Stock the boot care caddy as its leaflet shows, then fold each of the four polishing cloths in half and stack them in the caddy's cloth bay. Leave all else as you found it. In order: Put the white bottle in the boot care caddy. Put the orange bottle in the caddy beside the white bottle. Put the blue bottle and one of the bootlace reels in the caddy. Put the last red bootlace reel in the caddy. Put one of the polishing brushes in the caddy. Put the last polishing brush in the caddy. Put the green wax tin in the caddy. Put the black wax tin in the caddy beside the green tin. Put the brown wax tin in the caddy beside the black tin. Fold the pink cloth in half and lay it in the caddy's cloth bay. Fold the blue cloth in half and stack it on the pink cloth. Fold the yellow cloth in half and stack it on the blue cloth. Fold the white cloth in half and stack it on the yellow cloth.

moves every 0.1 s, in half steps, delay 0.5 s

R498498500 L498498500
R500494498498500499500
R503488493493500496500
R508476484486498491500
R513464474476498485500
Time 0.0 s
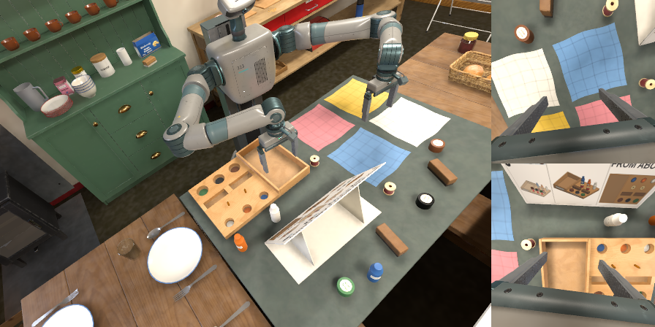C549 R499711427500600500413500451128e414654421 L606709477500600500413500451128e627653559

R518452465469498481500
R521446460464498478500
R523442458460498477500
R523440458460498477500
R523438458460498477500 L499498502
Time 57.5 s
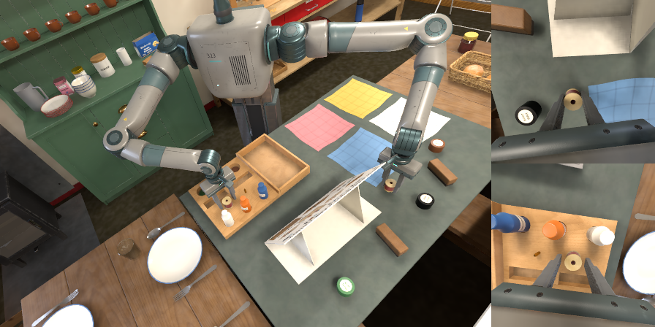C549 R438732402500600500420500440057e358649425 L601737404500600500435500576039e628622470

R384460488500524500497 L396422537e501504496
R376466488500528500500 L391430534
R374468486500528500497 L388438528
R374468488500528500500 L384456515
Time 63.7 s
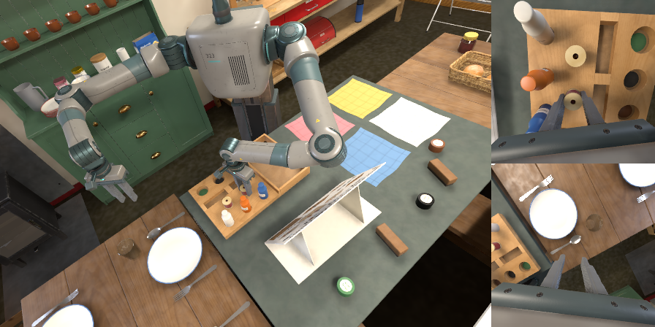C549 R351695392500600500400500502040e311624467 L457739416500600500425500566039e536656390

hold
L500486502
L500470502
L500442502
L502418501
L508400498
L514394497500498500500
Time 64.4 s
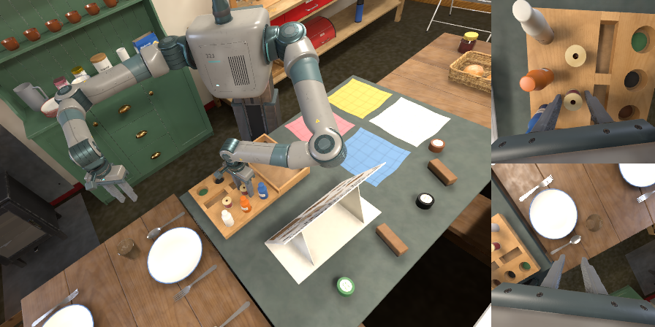C549 R351695392500600500400500502040e311624467 L457739416500600500425500566058e536657390

L534402488500494500500
L555412481500488500500e561434496
L583426470502482500500
L600434464502480500500
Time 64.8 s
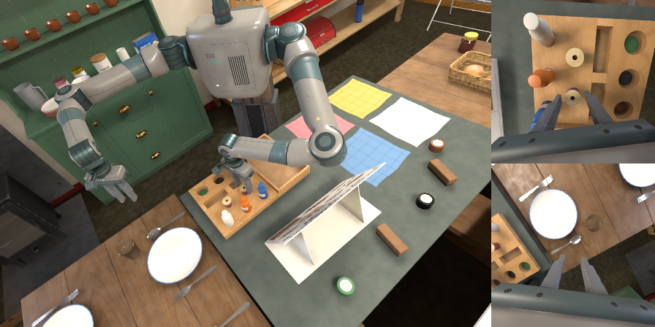C549 R351695391500600500400500502040e311624467 L457729416500600500425500566058e537650388

L611442458502478500500
L613442457500478500500
L613442457500476498500
L611442458500476498500
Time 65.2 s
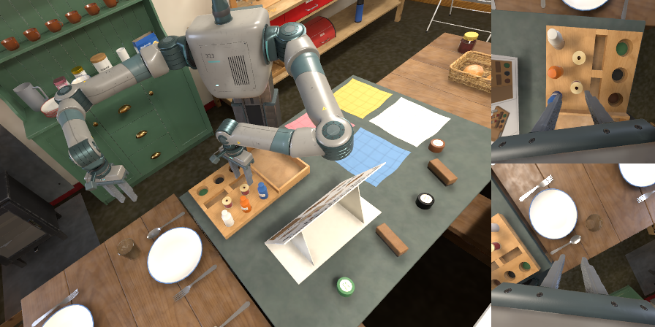C549 R351695392500600500400500502040e311624467 L463713414500600499422500563058e546639387

L611442458500476498500
L613442457500476500500
L613442457500476500500e603456570
L613444455500474500500
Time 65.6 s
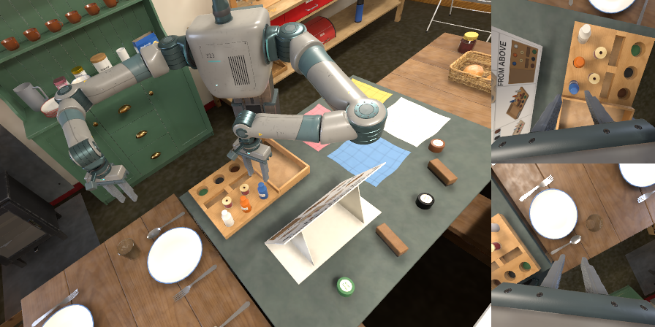C549 R352695391500600500400500502040e311624467 L481703406499600500415499552058e568631394

L611444456500472498500
R500498502 L610444454500470498500
L610444454500470498500
L612444453500472498500
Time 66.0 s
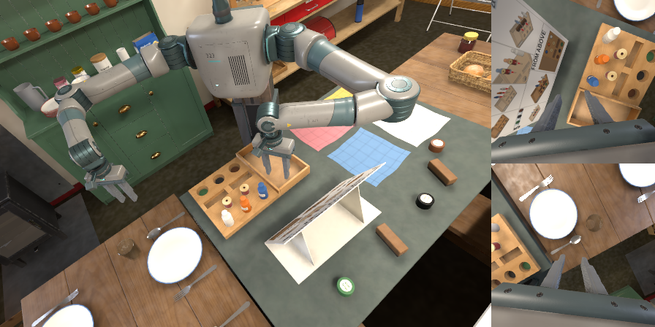C549 R352695391500600500400500502040e311624467 L500693398499600500408499540058e588624405

L612444453500470498500
L612448451500470498503
L611458447500468498500e533490546
L610470442500468500500e528488541
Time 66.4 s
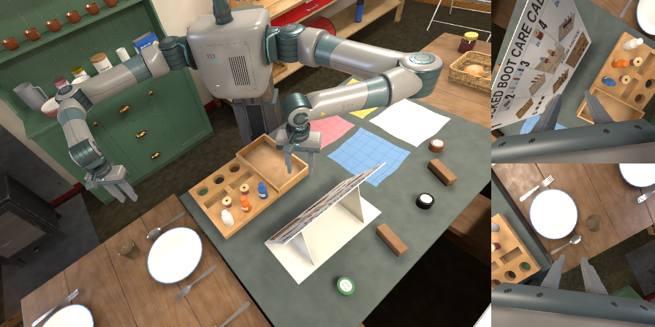C549 R352695392500600500400500502040e311624467 L519683390499600500403500524058e602619418

L610484435500466500500
L609492431500464498503
L608498427500464498500
L606504428500464498500
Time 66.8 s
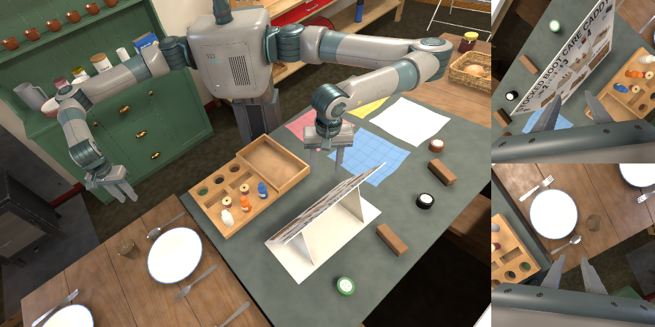C549 R352695392500600500400500502040e311624467 L539674382500600500400500506061e611617429

L599522432498468499500
L588542438497472497500
L575570443497476497500
L562590449497480497500
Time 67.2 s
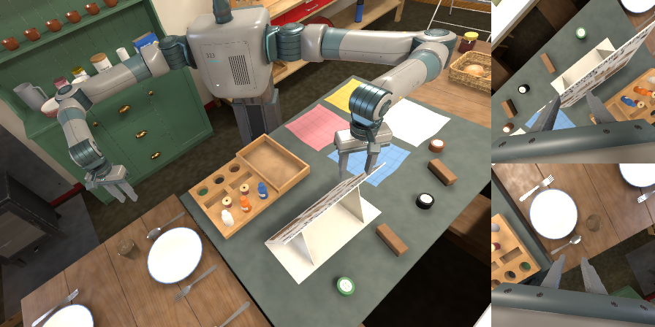C549 R352695392500600500400500502040e311624467 L557671370499600501401499486064e614616434

L550604458498486499500
L538610469498490499500e490526484
L524614480498494499500e488528482
L512614489e488528484
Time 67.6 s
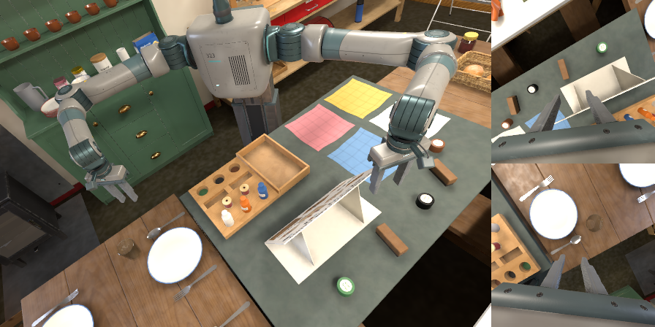C549 R352695391500600500400500502040e311624467 L574676359499600501405499468064e614618433

L503614497
L500614500
L498608500
L498600500
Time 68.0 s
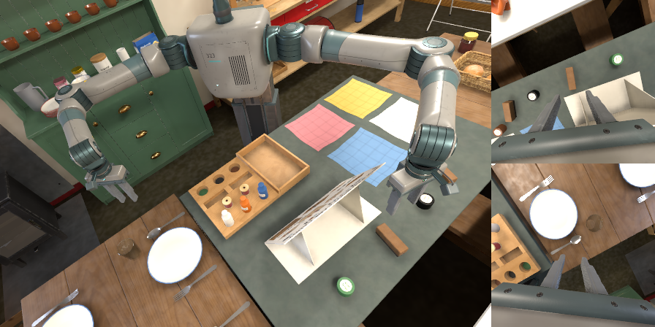C549 R352695391500600500400500502040e311624467 L583694351499600501409500459064e612623431

L499578502
L500554502
L499528502
hold
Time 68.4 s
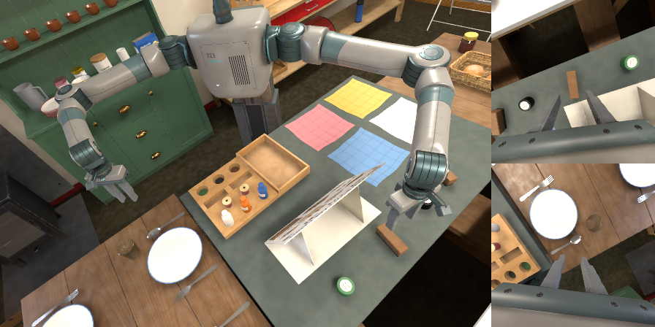C549 R352695391500600500400500502040e311624467 L584714350500600500409500458064e610629429

hold
hold
hold
hold
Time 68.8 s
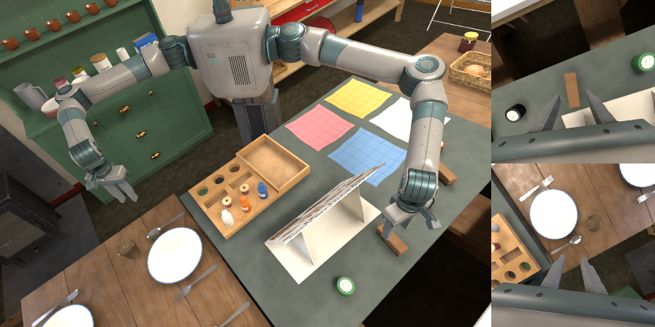C549 R352695391500600500400500502040e311624467 L584727350500600500409500459064e609633428

L499496502
L496496501
hold
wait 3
L501504504
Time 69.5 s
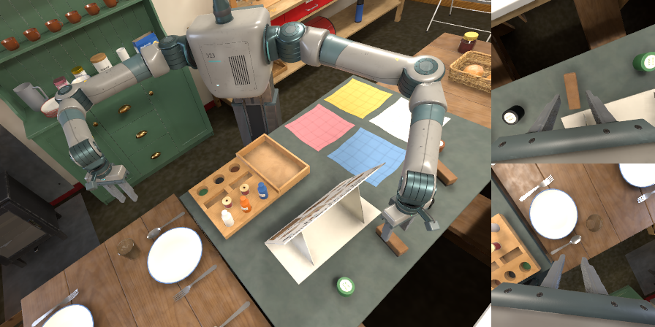C549 R352695391500600500400500502040e311624467 L584728350500600500409500459064e609633428

L501512504500500500497
L501528504
L501540504
L501548504e486516485
L501550506500498500497
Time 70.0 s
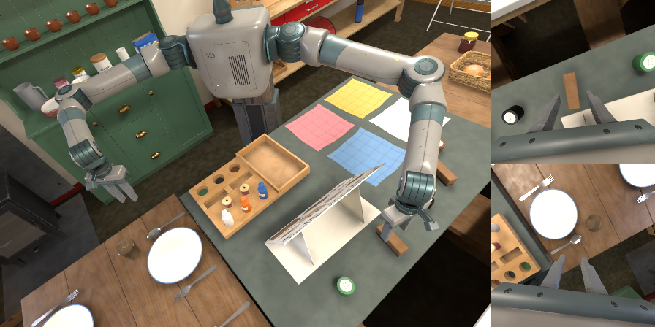C549 R352695391500600500400500502040e311624467 L584728350500600500409500459064e609633427

L501538504
L501528504
hold
hold
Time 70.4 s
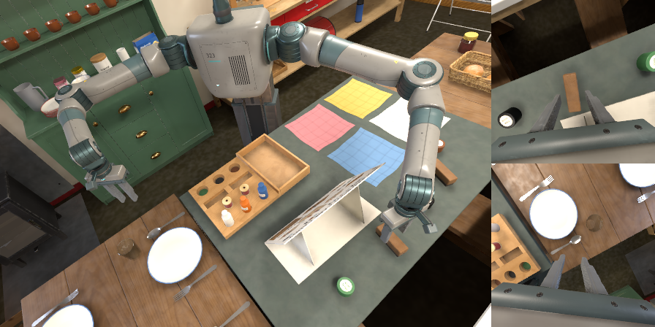C549 R352695391500600500400500502040e311624467 L584734350500600500409500459061e608635427

hold
hold
L500498502500500500496
hold
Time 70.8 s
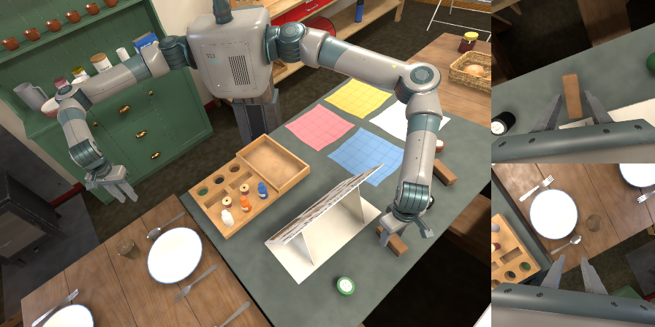C549 R352695391500600500400500502040e311624467 L584740350500600500409500458058e606637425

L499498502500500500496
hold
L499498502500500500496
hold
L500498502500500500496
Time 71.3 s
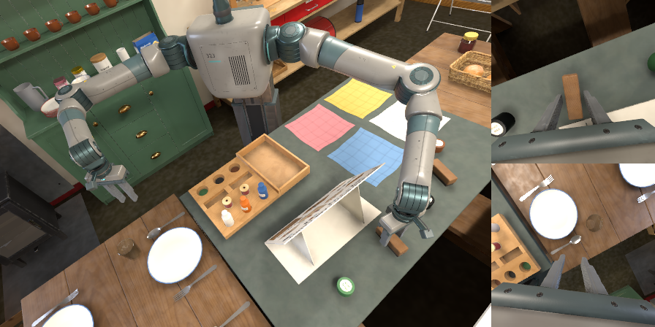C549 R352695391500600500400500502040e311624467 L585740350500600500409500458054e606637425

hold
L499496502500500500496
hold
L499496502500500500496
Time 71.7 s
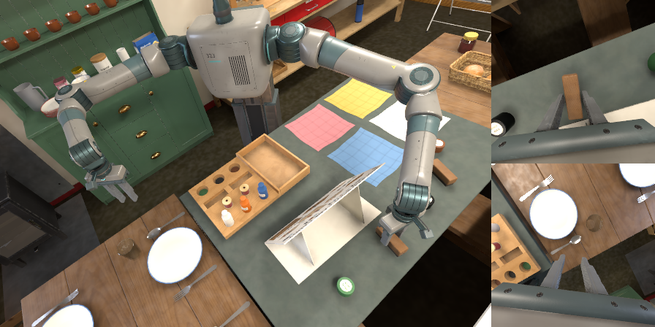C549 R352695391500600500400500502040e311624467 L585741351500600500409500458046e606637425

hold
L499498502500500500496
hold
L499498502500500500496
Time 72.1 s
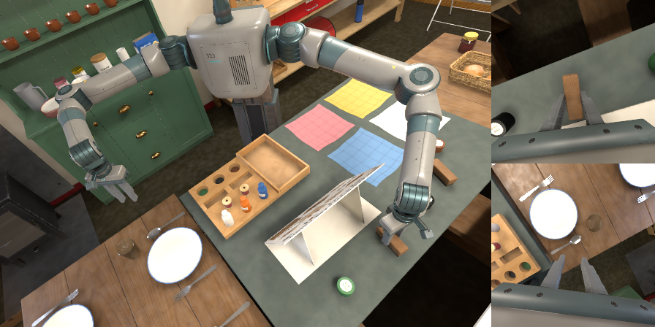C549 R352695391500600500400500502040e311624467 L584740351500600501409500458038e606637425

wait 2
L500484502
L500464502
L500432500
L500404500
L498382500
L499370502
L499366502500502500500e513452511
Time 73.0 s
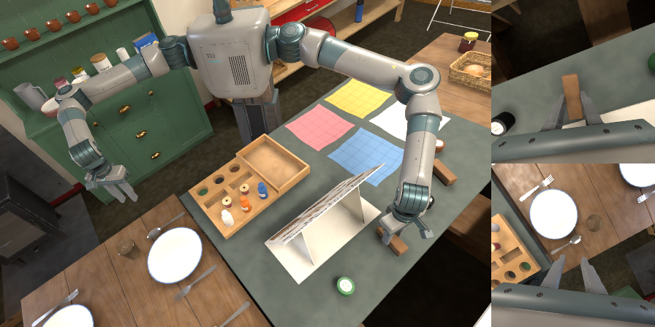C549 R352695391500600500400500502040e311624467 L584739351500600501409500458035e607637426

L495366503
L487368507500506500500
L476370512500508500500
L463374519500514500500
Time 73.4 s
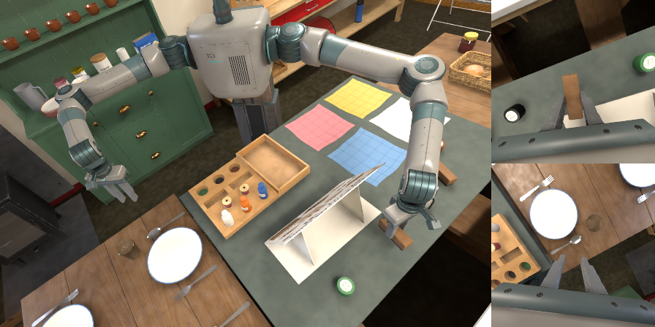C549 R352695392500600500400500502040e311624467 L585721350500600500409500458035e610631429

L456376525500516500500
L451378528500518500500
L447380529500520500500
L438392533502522500500e488468484
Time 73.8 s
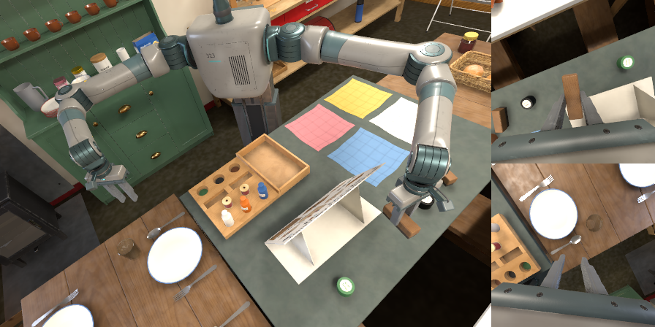C549 R352695391500600500400500502040e311624467 L582696351500600499408500461035e612623431

L426410536502526500500
L411438541502528500500
L396462547500532500500
L385482552500536500500
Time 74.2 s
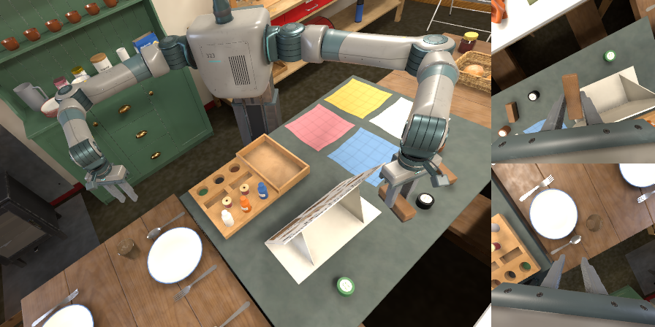C549 R352695391500600500400500502040e311624467 L575678355500600499405500470035e613618432

L379490553500538502500
L377494555502538501500e462490453
L375498556502536501500e457488448
L375504554502536501500e452488445
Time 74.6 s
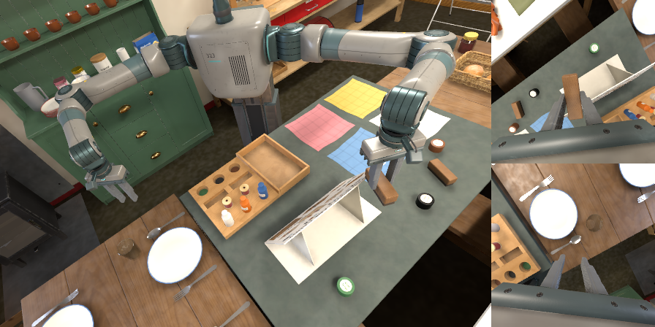C549 R352695391500600500400500502040e311624467 L561665361501600499401500485035e611614429

L376512551500534502500
L380524549500530502500
L384536548500528502500
L383544546500526502500
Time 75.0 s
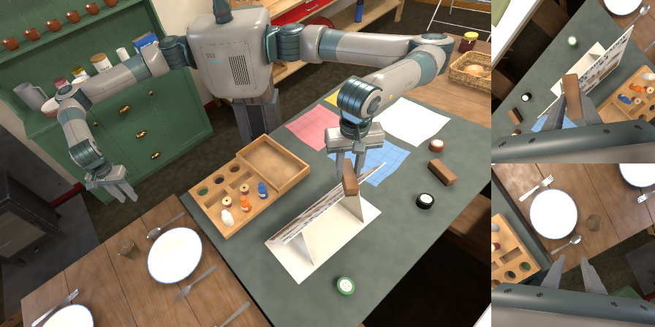C549 R352695391500600500400500502040e311624467 L538664371501600499401501510035e606613423

L385546545500524502500
L383546546500524502500
L385546545500524500500e411518435
L383548546502526500500e403520434
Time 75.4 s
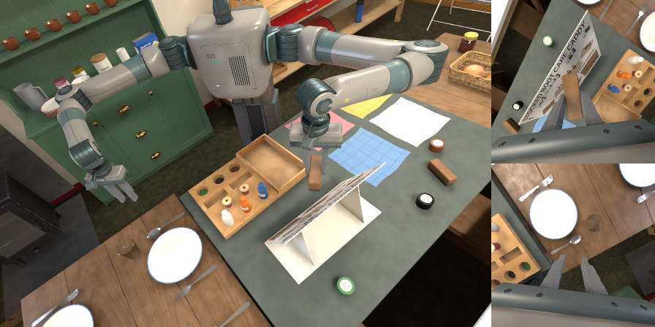C549 R352695391500600500400500502040e311624467 L520668378500600499404501526035e597613413

L385548545500526500500e393518439
L385548545500524502500
L385548545500524502500
L385544543500524502500
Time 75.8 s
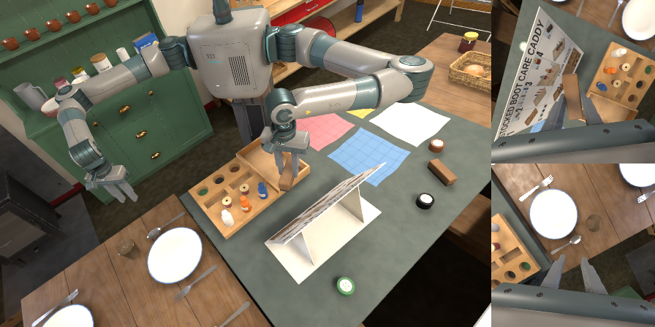C549 R352695391500600500400500502040e311624467 L497677386500600500409500542035e583616402

L385546545500526502500
L385548545500524500500
L387546545500524500500
L387548545500524500500
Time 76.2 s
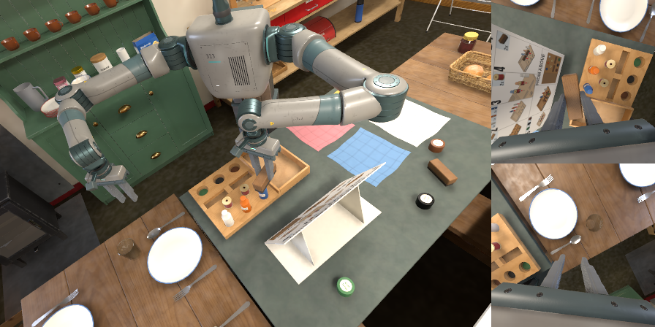C549 R352696391500600500400500502040e311624467 L480685393500600500415500553035e565619392

L387546543499524502500e374530488
L387550543499524502500
L391550542499524502500
L400558538500518502500
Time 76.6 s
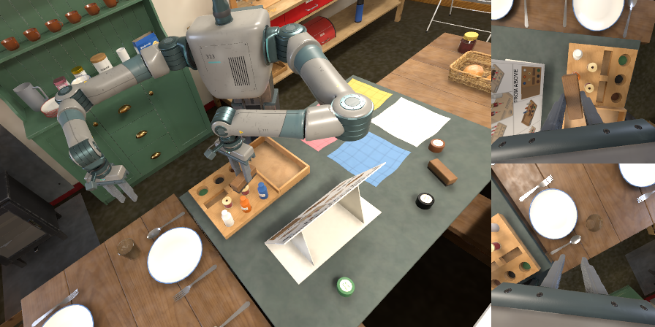C549 R352695392500600500400500502040e311624467 L460693400501600500424500565035e543625385

L411566531500514502500
L427574523
L444580517
L463578511
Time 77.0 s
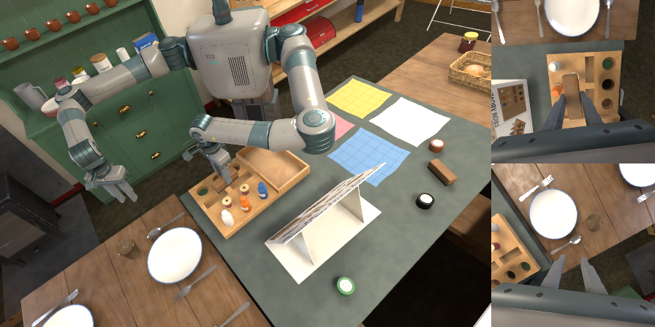C549 R351695392500600500400500502040e311624467 L440702407501600500434501575035e521631384

L481576507
L493570504
L500562500e496534511
L500548502
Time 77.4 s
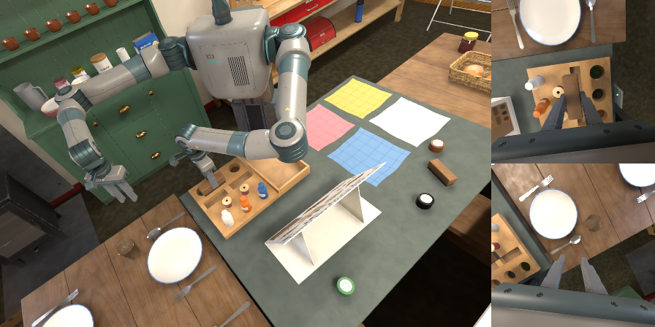C549 R351695392500600500400500502040e311624467 L426715412501600501439500579035e506640386

L502532501
L502518501
hold
L502500501
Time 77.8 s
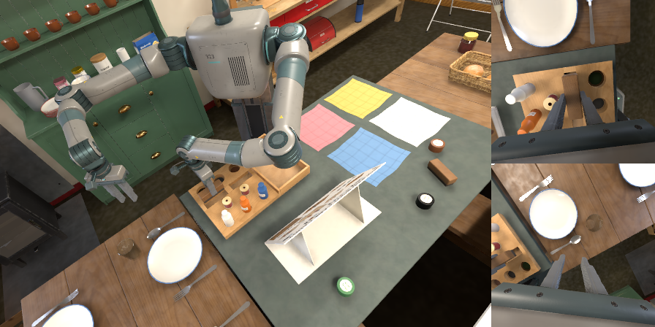C549 R352695392500600500400500502040e311624467 L423727412501600500439500579035e503648389

hold
hold
hold
hold
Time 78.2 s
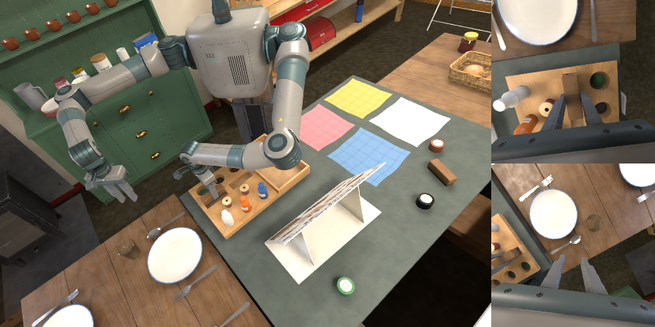C549 R351695392500600500400500502040e311624467 L423732412500600500439500579035e503650389

L504498501
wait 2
L505500503
L505502503
L505508503
L504514501
L504522501
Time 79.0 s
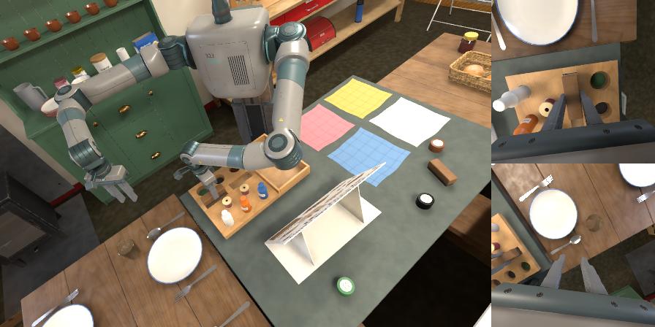C549 R351695392500600500400500502040e311624467 L423732412500600500439500579035e504650389

L504526501
L502524501
L502516501
L500508502
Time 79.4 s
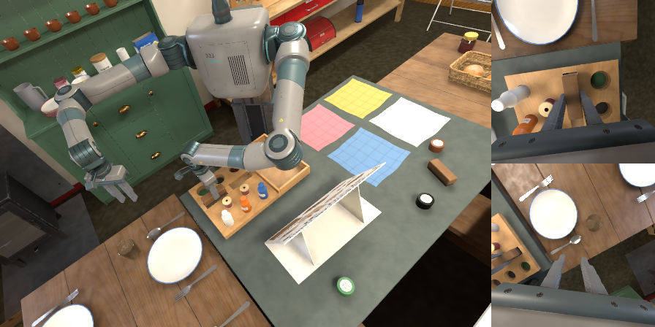C549 R351695392500600500400500502040e311624467 L423734413500600500439500579035e504651390

hold
hold
hold
L502504501500500500521
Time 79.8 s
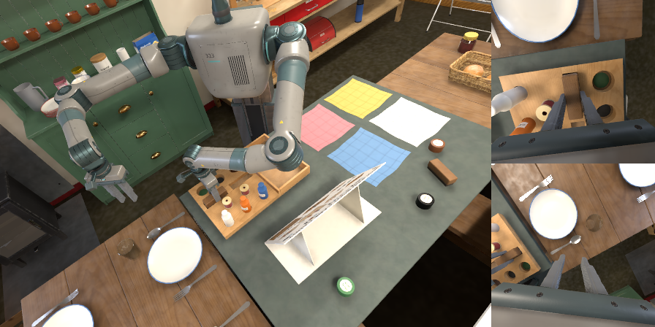C549 R351695392500600500400500502040e311624467 L424738412501600500439500579035e504654390

hold
hold
hold
hold
hold
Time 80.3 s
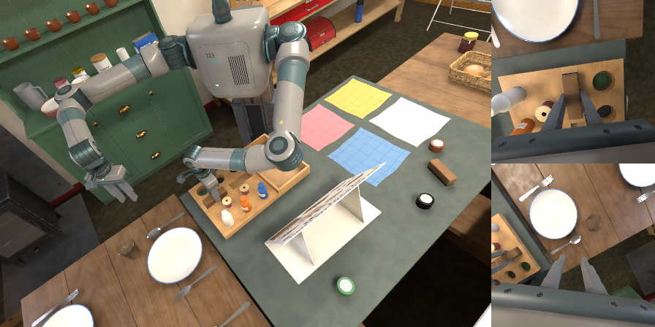C549 R352695392500600500400500502040e311624467 L424738412501600500439500579041e504654390

hold
L500484502
L500468502
L500440502
L504420501
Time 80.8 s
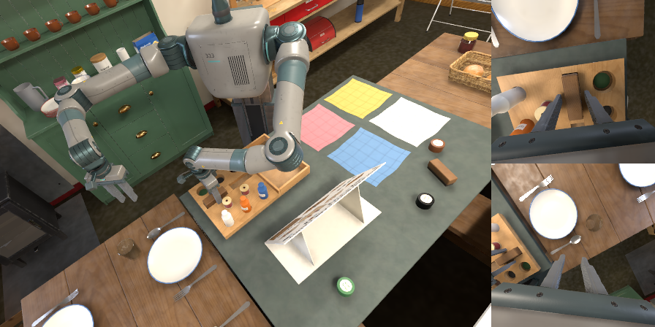C549 R351695392500600500400500502040e311624467 L424739412501600500439500579056e504654391

L512406499e510442481
L525406500500498500500e520440481
L552420496500494500500
L579440496500492500500
L607460493500488500500
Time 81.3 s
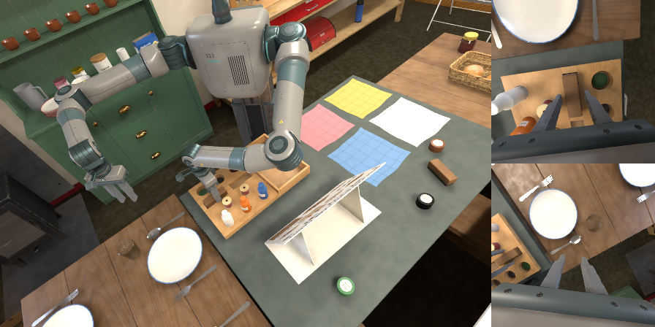C549 R351695392500600500400500502040e311624467 L423733413500600500439500579056e504650389

L623472492500486500500
L631478490500486500500
L632480492500486500500e630478504
L632480492502486500500e635480514
